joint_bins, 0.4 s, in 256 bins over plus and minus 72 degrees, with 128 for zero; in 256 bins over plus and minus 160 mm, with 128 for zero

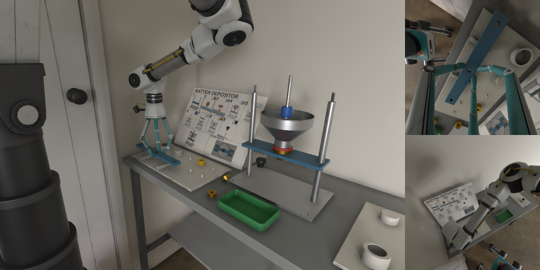R joints 73 18 -112 97 68 -66 110, 497 18 43, 1 0 -100, 92 -39 1, 29, tips 0 -28 199, 13 12 197, -13 12 198. Torso joints 473. Base. Camera -224 -468 402, 88 36 -32, 38 -93 0

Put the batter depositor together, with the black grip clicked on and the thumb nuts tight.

141 151 130 153 134 122 125 19 128 128 128 128 127 128 127 127 128 128 128 128 128
